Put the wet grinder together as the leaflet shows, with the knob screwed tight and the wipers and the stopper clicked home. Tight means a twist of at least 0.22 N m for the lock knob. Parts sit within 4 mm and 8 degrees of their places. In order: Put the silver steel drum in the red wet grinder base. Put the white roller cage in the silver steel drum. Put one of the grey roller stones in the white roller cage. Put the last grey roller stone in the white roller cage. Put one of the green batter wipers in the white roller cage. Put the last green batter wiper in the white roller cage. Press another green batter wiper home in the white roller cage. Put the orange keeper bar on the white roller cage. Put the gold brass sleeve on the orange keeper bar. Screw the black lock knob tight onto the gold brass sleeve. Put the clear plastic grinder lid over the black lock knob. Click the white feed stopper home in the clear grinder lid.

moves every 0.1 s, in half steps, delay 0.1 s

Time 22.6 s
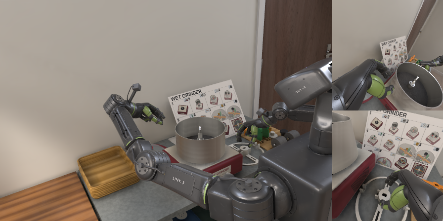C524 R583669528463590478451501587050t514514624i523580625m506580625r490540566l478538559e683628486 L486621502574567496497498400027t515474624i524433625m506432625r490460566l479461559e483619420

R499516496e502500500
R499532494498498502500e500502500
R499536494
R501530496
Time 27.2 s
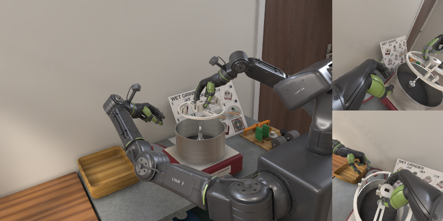C524 R529607504462590478450501587034t515522624i524570625m506572625r490542556l478541551e628599501 L486621502574567496497498400027t515474624i524433625m506432625r490460566l479461559e483619420

R495558495
R500538498
R502522500
R502510500
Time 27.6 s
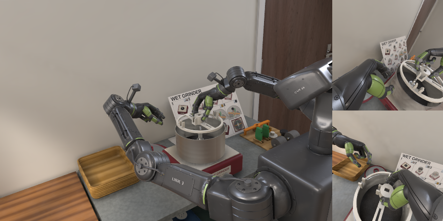C524 R528619503462590478450501587034t516522624i524570625m506572625r490543556l478541551e629605502 L486621502574567496497498400027t515474624i524433625m506432625r490460566l479461559e483619420

hold
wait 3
R504498497
Rt502524493i498486496m500488496
R504498499
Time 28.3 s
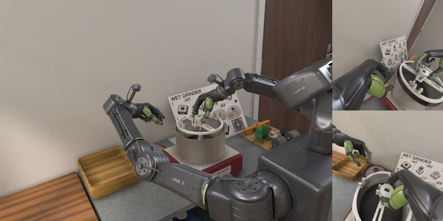C524 R528620503462590478450501587033t516522624i524570625m506572625r490543556l478541551e629606502 L486621502574567496497498400027t515474624i524433625m506432625r490460566l479461559e483619420

hold
hold
hold
R502498498503500495500
R500502498505500491500
